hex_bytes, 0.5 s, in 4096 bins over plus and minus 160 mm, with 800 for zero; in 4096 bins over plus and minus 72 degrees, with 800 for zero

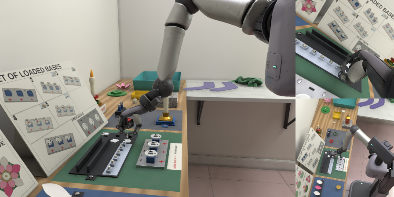R -72 315 729, -14 95 -27, -97 -7 25, 0, tips 15 30 90, 16 45 92, 6 37 54, -8 35 48. Base. Camera 353, 0 25 97, 100 1 0

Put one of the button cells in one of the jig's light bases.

70446473F800800800FFF800800800800800800800800800800800800800800800
